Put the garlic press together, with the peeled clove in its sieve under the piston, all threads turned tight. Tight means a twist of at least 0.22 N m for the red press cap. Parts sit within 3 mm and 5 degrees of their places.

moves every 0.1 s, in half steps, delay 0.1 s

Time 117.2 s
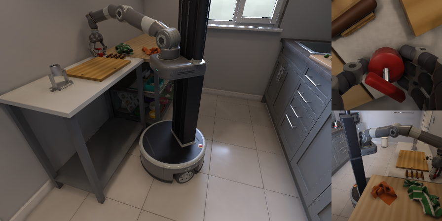C534 R352608634499600500425499433058t500457676i530529678m500538678r470529678e433526577

Ri500494500r500495500
Ri500494500r500495500
Ri500494500r500495500
Ri500499500r500495500
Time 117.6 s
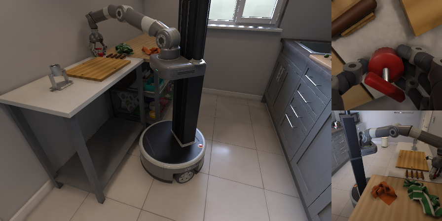C534 R352608634499600500425499433058t500457676i530523679m500538678r470524678e433526577

Rr500495500
Rr500495500
Rt500503500i500496499m500498500r500499500
Rt500509498i500493498m500495499r500497498
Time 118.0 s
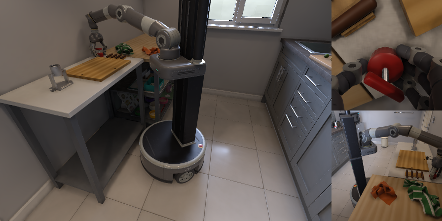C534 R352608634499600500425499433058t500457676i530523679m500538678r470521679e433526577

Rt500515497i500491497m500493498r500495497
R500496498t500516496i500491497m500493498r500493497
R500478498t500516497i500491497m500493499
R500460492500498500500
